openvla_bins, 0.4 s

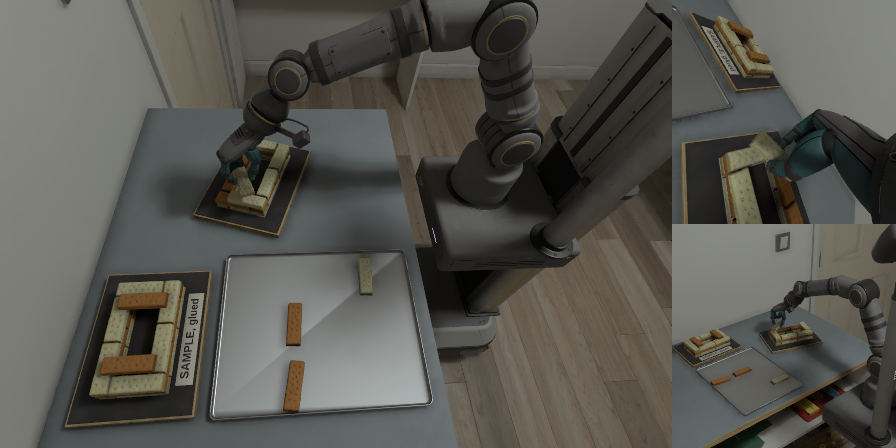R -177 -87 686, -7 56 83, -92 29 -28, 10, tips 12 23 105, 12 55 106, 5 38 53. Base. Camera 631, 6 -55 -83

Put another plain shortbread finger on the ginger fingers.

119 100 147 124 160 176 0 128 128 128 128 128 128 128 128 128 128 128 128
